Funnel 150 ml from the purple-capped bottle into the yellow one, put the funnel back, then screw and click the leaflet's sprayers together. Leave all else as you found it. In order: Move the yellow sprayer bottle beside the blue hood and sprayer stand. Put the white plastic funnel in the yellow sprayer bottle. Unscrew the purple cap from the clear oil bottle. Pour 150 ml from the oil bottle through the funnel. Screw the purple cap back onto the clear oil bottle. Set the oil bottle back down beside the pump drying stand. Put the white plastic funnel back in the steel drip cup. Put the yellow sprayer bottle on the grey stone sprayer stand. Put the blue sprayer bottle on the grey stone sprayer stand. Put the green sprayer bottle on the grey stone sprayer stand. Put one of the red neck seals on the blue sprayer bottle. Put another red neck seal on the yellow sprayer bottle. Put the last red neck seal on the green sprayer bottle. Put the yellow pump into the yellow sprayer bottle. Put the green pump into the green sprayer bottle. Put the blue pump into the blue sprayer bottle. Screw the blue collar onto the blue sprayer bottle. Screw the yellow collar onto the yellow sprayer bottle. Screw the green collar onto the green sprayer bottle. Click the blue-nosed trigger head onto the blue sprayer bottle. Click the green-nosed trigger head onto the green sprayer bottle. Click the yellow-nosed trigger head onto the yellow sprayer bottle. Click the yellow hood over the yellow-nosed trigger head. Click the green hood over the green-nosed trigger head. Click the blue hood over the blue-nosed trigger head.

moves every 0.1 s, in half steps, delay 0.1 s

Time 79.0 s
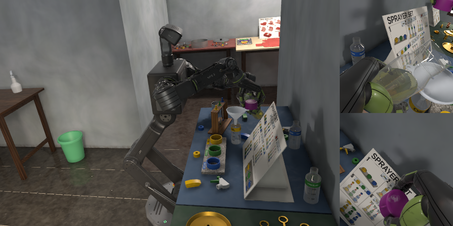C524 R577627544500600500600500504047t515516624i524578625m506579625r490543556l478542551e487594505 L586663606442568455440501580027t515481625i521438623m504442622r488438621l472422609e565656711

hold
Lr500497501l500503500
hold
hold
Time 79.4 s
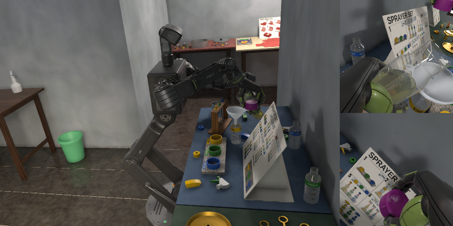C524 R577627544500600500600500502047t515516624i524578625m506579625r490543556l478542551e486593505 L586663606442568455440501580026t515481625i520438623m504442622r487437622l472423608e565656711

Li500511498r500503499
R498496506 L499496504r500505498
R500496507
Li500514496r500498501l500503500
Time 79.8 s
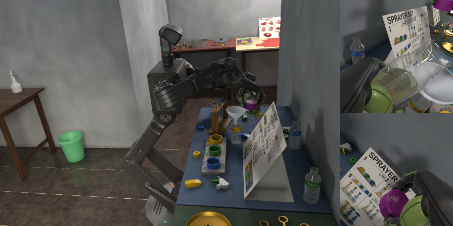C524 R577627544500600500600500502047t515516624i524578625m506579625r490543556l478542551e486593505 L586663606442568455440501580027t515481625i521437624m504442622r487439621l472423608e565656711

L498496503
hold
L499494504502500497500i500511497r500502499
L503492507507500490500
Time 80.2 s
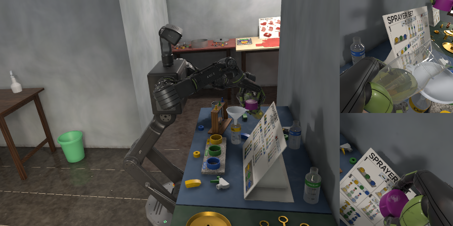C524 R577627544500600500600500502047t515516624i524578625m506579625r490543556l478542551e487592505 L586663607442568455440501580027t515481625i521438623m504442622r487436622l472423608e565656711

L506490509513500485500
L506490509515500481500i499512497r500499501l499503501
L504490508515500481500
L503490507514500483500
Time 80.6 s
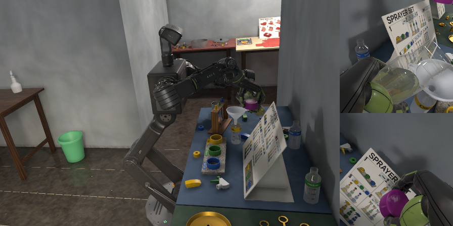C524 R577627544500600500600500502047t515516624i524578625m506579625r490543556l478542551e487592505 L587662608450577462440500580027t515481625i521438623m504442622r487437622l472422609e567652711

L503490507512500482500i500511497r500501499l500502500
L503490507512500482500
L504488508512500482500
L504488508511500484500
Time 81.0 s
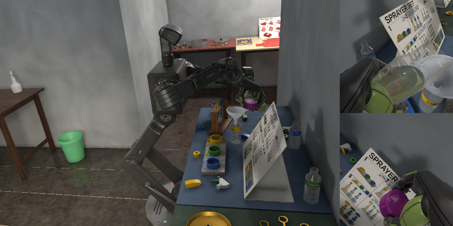C524 R577627544500600500600500502047t515516624i524578625m506579625r490543556l478542551e487592505 L589661609460586469439500580026t515481625i521438623m504442622r487438621l472422609e570648711

L503490507512500486500
L502490504511500488500
L502490504508500488500
L501492506507500490500
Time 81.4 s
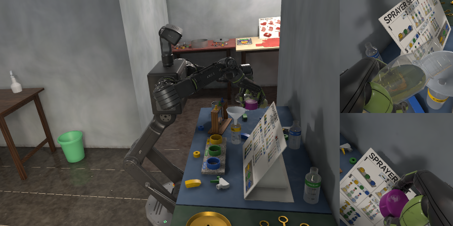C524 R577627544500600500600500502047t515516624i524578625m506579625r490543556l478542551e487592505 L590660610468592476439500580026t515481625i521438623m504442622r487438621l472422609e571644710

L499492504506500492500t503473494i499518495m500505500r501504499l500505501
L499492504506500492500t503467489i499527493m501514499
L501492503505500493500
L501492503503500495500t503466489i500527491r500502500
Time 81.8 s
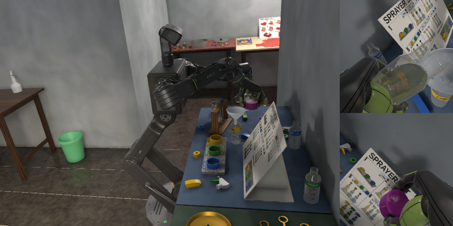C524 R577627544500600500600500502047t515516624i524578625m506579625r490543556l478542551e487592505 L591659611473594480439500579022t515482623i518440624m505449622r488441620l472425609e572642709

L499494502503500495500t503464490i502528490m500507497r500502500l501502500
L498494503503500495500
L499494504503500495500i499527490m500507497r500502500l500502500
L499494504503500495500t504461489i498528489m501507497
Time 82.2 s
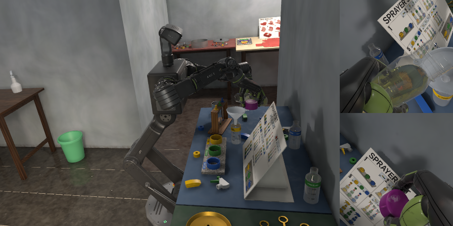C524 R577627544500600500600500502047t515516624i524578625m506579625r490543556l478542551e487592505 L591659611476595481439500579023t515484623i521441625m504452622r488442620l473426609e573641709

L498494503503500495500
L499492502503500495500t504459489m500507497r500502499
hold
L499492504503500495500
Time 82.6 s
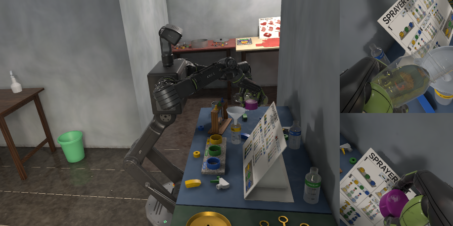C524 R577627544500600500600500502047t515516624i524578625m506579625r490543556l478542551e487592505 L591659611478596483439500579023t514485622i523441626m505452623r488443620l473426609e573640709

L499492504e506484499
L499490502503500495500e506484499
hold
L498494503
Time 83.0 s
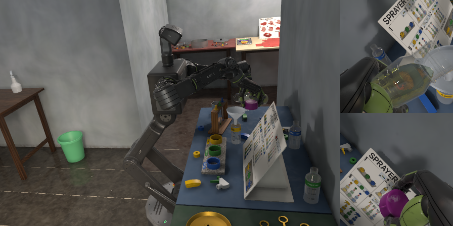C524 R577627544500600500600500502047t515516624i524578625m506579625r490543556l478542551e487592505 L591658611480597485439500579024t514485622i523441626m503452623r488444620l473426609e574638709

hold
L499494504501500498500t504460490i496528489m502508497r500501500
hold
hold
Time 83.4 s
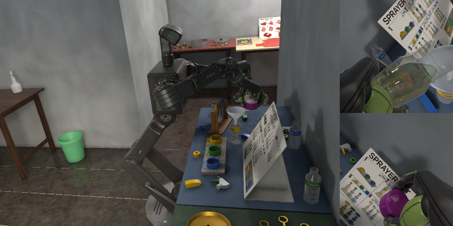C524 R577627544500600500600500502047t515516624i524578625m506579625r490543556l478542551e487592505 L591658611480597485439500579024t515485623i523440626m505452624r488443620l473426609e574638709

L499496502501500498500
hold
Lt504461491m498508496
L498494503501500498500
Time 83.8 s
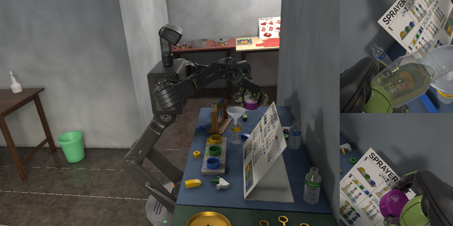C524 R577627544500600500600500502047t515516624i524578625m506579625r490543556l478542551e487592505 L592658611481597486439500579025t515485623i523440627m507452624r488443620l473426609e574638708

hold
hold
L499494502501500498500
hold
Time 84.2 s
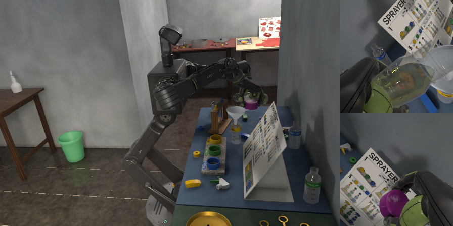C524 R577627544500600500600500502047t515516624i524578625m506579625r490543556l478542551e487592505 L591658611481597486439500579025t515486623i523440627m506452624r488443620l473426609e574638708

hold
L498496503501500498500
hold
hold
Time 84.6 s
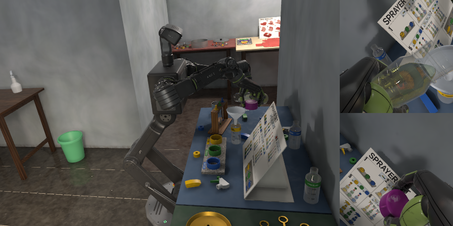C524 R577627544500600500600500502047t515516624i524578625m506579625r490543556l478542551e487592505 L591658611481597486439500579025t515486623i523440627m506452624r488443620l473426609e574638708

hold
hold
L499494502501500498500
hold
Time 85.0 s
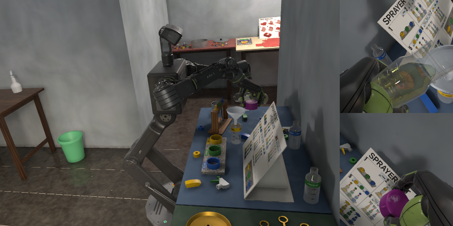C524 R577627544500600500600500502047t515516624i524578625m506579625r490543556l478542551e487592505 L591658611481597486439499579025t515486623i523440627m506452624r488443620l473426609e574638708

hold
L498496503
hold
hold
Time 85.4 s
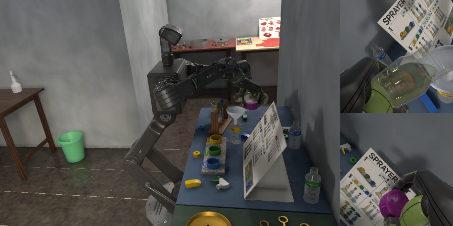C524 R577627544500600500600500502047t515516624i524578625m506579625r490543556l478542551e487592505 L591657611481597486439499579025t515486623i523440627m506452624r488443620l473426609e574638708

hold
hold
hold
L498494503502500497500
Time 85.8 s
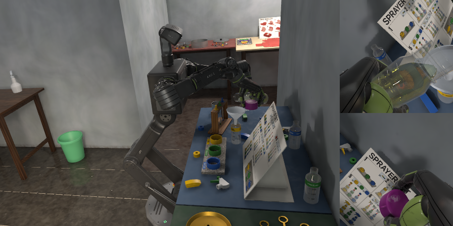C524 R577627544500600500600500502047t515516624i524578625m506579625r490543556l478542551e487592505 L591657611481597486439499579025t515486623i523440627m506452624r488443620l473426609e574638708

L498492503503500495500
L499492502
hold
hold
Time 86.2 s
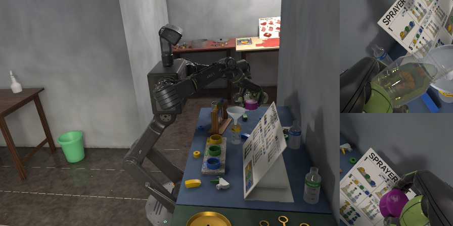C524 R577627544500600500600500502047t515516624i524578625m506579625r490543556l478542551e487592505 L592657611483598488439499579025t515486623i523440627m506452624r488443620l473426609e575637708

hold
hold
L498494503
L498494503501500498500
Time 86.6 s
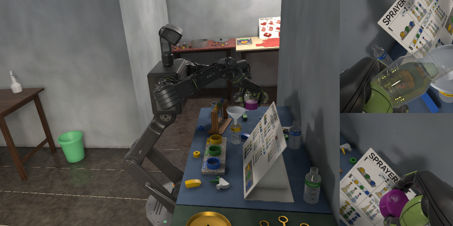C524 R577627544500600500600500502047t515516624i524578625m506579625r490543556l478542551e487592505 L592657611483598488439499579025t515486623i523440627m506452624r488443620l473426609e575637708

hold
hold
hold
hold
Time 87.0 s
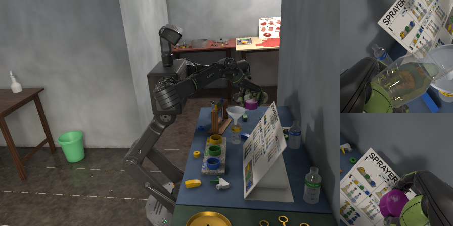C524 R577627544500600500600500502047t515516624i524578625m506579625r490543556l478542551e487592505 L592657612483598488439499579025t515486623i523440627m506452624r488443620l473426609e575637708

L499494502502500497500
hold
hold
hold
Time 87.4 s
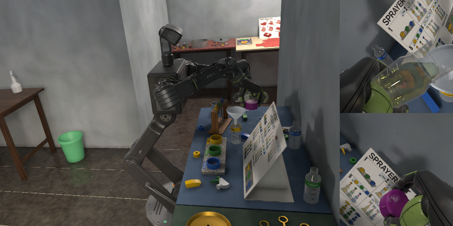C524 R577627544500600500600500502047t515516624i524578625m506579625r490543556l478542551e487592505 L592657611484598489439499579025t515486623i523440627m506452624r488443620l473426609e575636707

hold
hold
hold
hold
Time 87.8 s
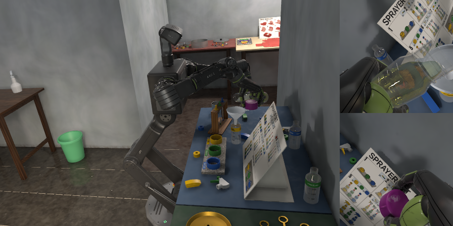C524 R577627544500600500600500502047t515516624i524578625m506579625r490543556l478542551e487592505 L592657611484598489439499579025t515486623i523440627m506452624r488443620l473426609e575636707

L499494504
hold
hold
hold
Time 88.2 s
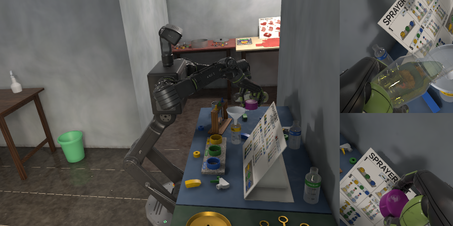C524 R577627544500600500600500502047t515516624i524578625m506579625r490543556l478542551e487592505 L592657612484598489439499579025t515486623i523440627m506452624r488443620l473426609e575636708

hold
hold
hold
hold
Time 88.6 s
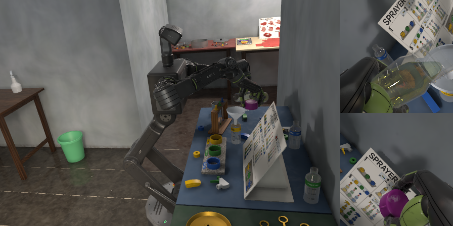C524 R577627544500600500600500502047t515516624i524578625m506579625r490543556l478542551e487592505 L592657612484598489439499579025t515486623i523440627m506452624r488443620l473426609e575636708

hold
hold
L499494502502500497500
L499492502503500495500
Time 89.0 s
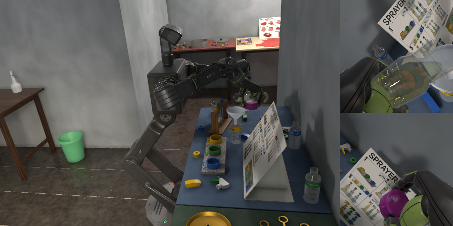C524 R577627544500600500600500502047t515516624i524578625m506579625r490543556l478542551e487592505 L592657612484598489439499579025t515486623i523440627m506452624r488443620l473426609e575636707

hold
L498492503503500495500
L498492503
L498490503502500497500
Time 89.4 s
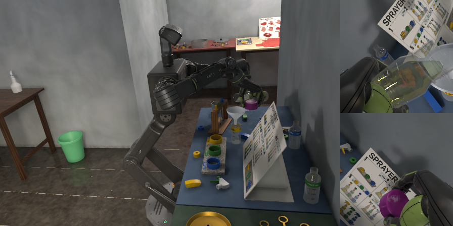C524 R577627544500600500600500502047t515516624i524578625m506579625r490543556l478542551e487592505 L592656612487599491439500579025t515486623i523440627m506452624r488443620l473426609e575635707

L498494503502500497500
hold
hold
L499494502
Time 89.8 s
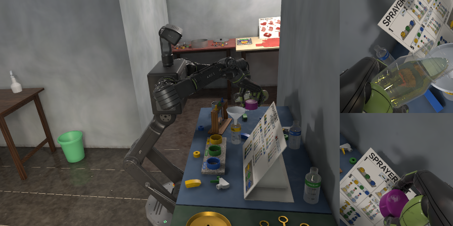C524 R577627544500600500600500502047t515516624i524578625m506579625r490543556l478542551e487592505 L592656612488599492439499579025t515486623i523440627m506452624r488443620l473426609e575635707

hold
hold
L498494503501500498500
hold
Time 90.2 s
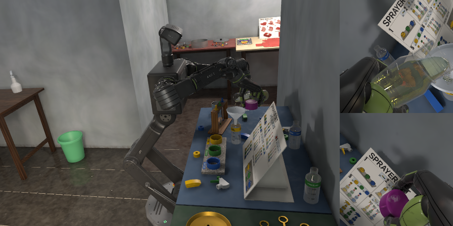C524 R577627544500600500600500502047t515516624i524578625m506579625r490543556l478542551e487592505 L592655612488599492439499579025t515486623i523440627m506452624r488443620l473426609e575635706

hold
hold
hold
L499494502501500498500
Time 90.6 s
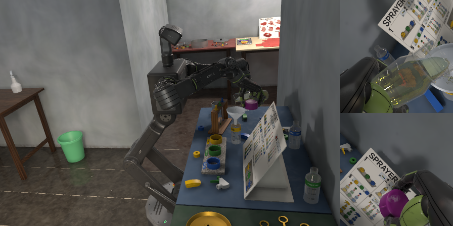C524 R577627544500600500600500502047t515516624i524578625m506579625r490543556l478542551e487592505 L592655612488599492439499579025t515486623i523440627m506452624r488443620l473426609e576635706

hold
hold
L498496503
hold
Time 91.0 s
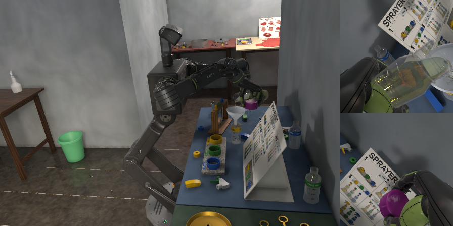C524 R577627544500600500600500502047t515516624i524578625m506579625r490543556l478542551e487592505 L592655612488599492439499579025t515486623i523440627m506452624r488443620l473426609e576634706

L498496503501500498500
hold
hold
hold
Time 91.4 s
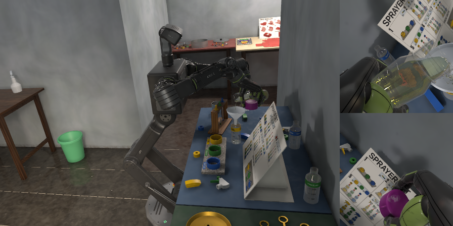C524 R577627544500600500600500502047t515516624i524578625m506579625r490543556l478542551e487592505 L592655612489599492439499579025t515486623i523440627m506452624r488443620l473426609e576634706

hold
L498494503
L498492503
hold
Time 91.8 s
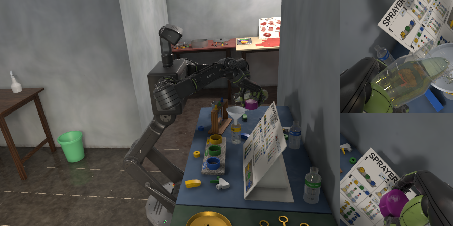C524 R577627544500600500600500502047t515516624i524578625m506579625r490543556l478542551e487592505 L592655612489599492439499579025t515486623i523440627m506452624r488443620l473426609e576634706

hold
hold
hold
hold
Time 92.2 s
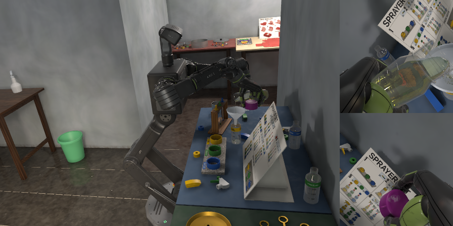C524 R577627544500600500600500502047t515516624i524578625m506579625r490543556l478542551e487592505 L592655612489599492439499579025t515486623i523440627m506452624r488443620l473426609e576634706

hold
hold
hold
hold
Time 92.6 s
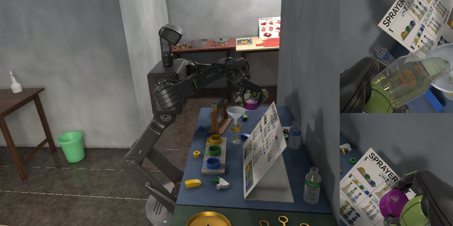C524 R577627544500600500600500502047t515516624i524578625m506579625r490543556l478542551e487592505 L592655612489599492439499579025t515486623i523440627m506452624r488443620l473426609e576634706

hold
L501496503499500497500
L502498504499502497500
hold
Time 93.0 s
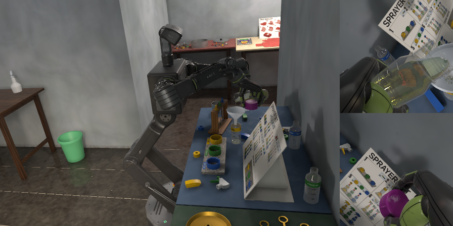C524 R577627544500600500600500502047t515516624i524578625m506579625r490543556l478542551e487592505 L592655612489599492439500580025t515486623i523440627m506452624r488443620l473426609e576634706

L501494503501500498500
L499494502
hold
L498496503501500498500
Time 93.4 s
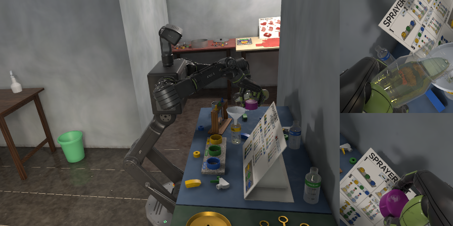C524 R577627544500600500600500502047t515516624i524578625m506579625r490543556l478542551e487592505 L593655612490599492440500580025t515486623i523440627m506452624r488443620l473426609e576634706

hold
hold
hold
L499494502501500498500
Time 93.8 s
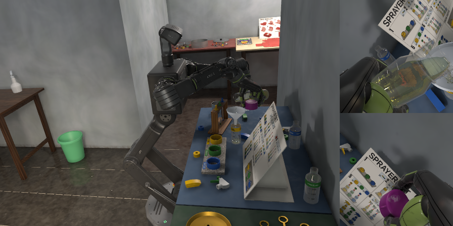C524 R577627544500600500600500502047t515516624i524578625m506579625r490543556l478542551e487592505 L592655612490599492440500580025t515486623i523440627m506452624r488443620l473426609e576634706

hold
hold
hold
hold
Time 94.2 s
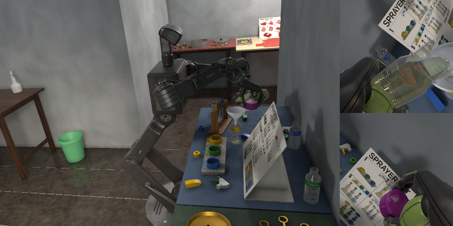C524 R577627544500600500600500502047t515516624i524578625m506579625r490543556l478542551e487592505 L593655612490599493440500580025t515486623i523440627m506452624r488443620l473426609e576634706

hold
L498494503501500498500
hold
hold
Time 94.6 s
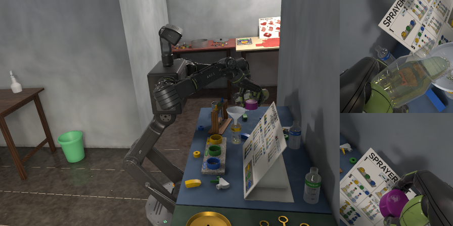C524 R577627544500600500600500502047t515516624i524578625m506579625r490543556l478542551e487592505 L593655612490599493440500580025t515486623i523440627m506452624r488443620l473426609e576634706

hold
hold
L498496503501500498500
hold
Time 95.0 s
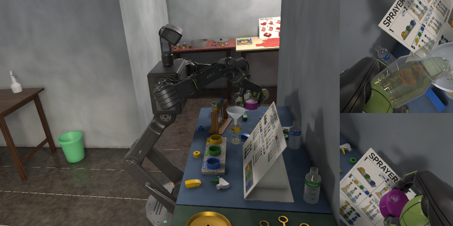C524 R577627544500600500600500502047t515516624i524578625m506579625r490543556l478542551e487592505 L593655612490599493440500580025t515486623i523440627m506452624r488443620l473426609e576634706

hold
L499494502
hold
hold
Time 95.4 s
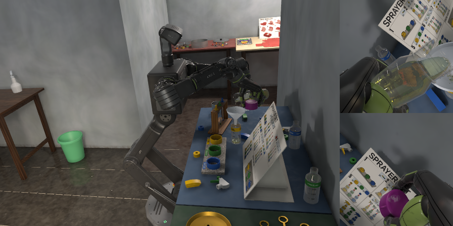C524 R577627544500600500600500502047t515516624i524578625m506579625r490543556l478542551e487592505 L593655612490599493440500580025t515486623i523440627m506452624r488443620l473426609e576634706

hold
hold
hold
hold
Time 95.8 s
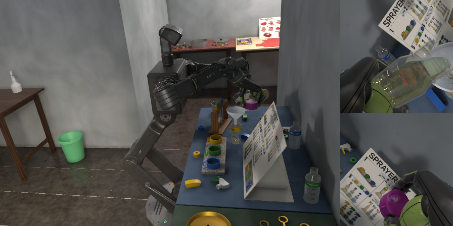C524 R577627544500600500600500502047t515516624i524578625m506579625r490543556l478542551e487592505 L593655612490599493440500580025t515486623i523440627m506452624r488443620l473426609e576634706

hold
hold
L498494503501500498500
hold
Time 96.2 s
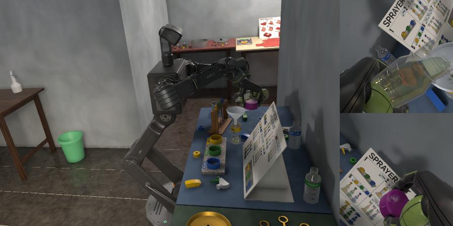C524 R577627544500600500600500502047t515516624i524578625m506579625r490543556l478542551e487592505 L593655612490599493440500580025t515486623i523440627m506452624r488443620l473426609e576634706

hold
L499496502501500498500
hold
hold
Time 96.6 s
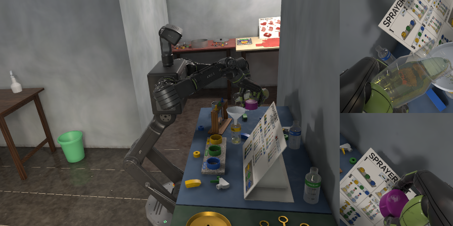C524 R577627544500600500600500502047t515516624i524578625m506579625r490543556l478542551e487592505 L593655612491599494440500580025t515486623i523440627m506452624r488443620l473426609e576634706

hold
hold
hold
L498494503501500498500
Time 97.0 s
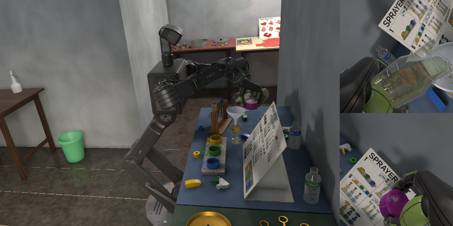C524 R577627544500600500600500502047t515516624i524578625m506579625r490543556l478542551e487592505 L593655612491599494440499580025t515486623i523440627m506452624r488443620l473426609e576633706

hold
hold
hold
L498496503499500497500
